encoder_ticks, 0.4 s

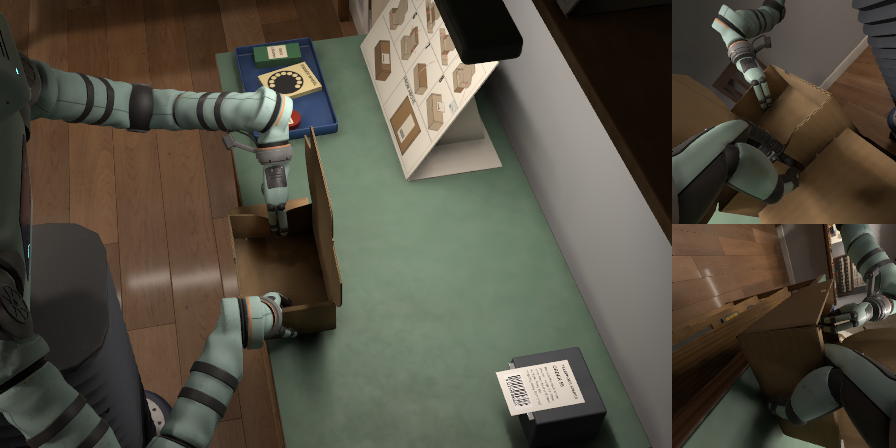R joints 36 45 -35 116 70 -69 -22, 483 -113 816, 49 -4 -87, 6 100 -2, 5, tips 11 31 104, 17 48 104, 4 49 104. L joints 45 33 -24 94 108 -101 -17, 491 108 835, 0 -5 -100, -1 100 -5, 8, tips 15 -34 100, 17 -51 103, 4 -59 103. Torso joints 206. Base. Camera 399 -1007 2095, 12 65 -75, 98 -19 -1
2453,2559,1646,3373,2844,1262,1793,5,11,31,104,17,48,104,4,49,104,2562,2429,1777,3121,3280,893,1859,8,15,-34,100,17,-51,103,4,-59,103,206,0,0,2048

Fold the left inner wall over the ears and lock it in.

2451,2556,1645,3366,2843,1270,1782,0,14,43,99,17,45,103,4,46,103,2583,2427,1748,3114,3253,859,1898,0,16,-45,96,17,-42,100,4,-51,102,206,0,0,2048
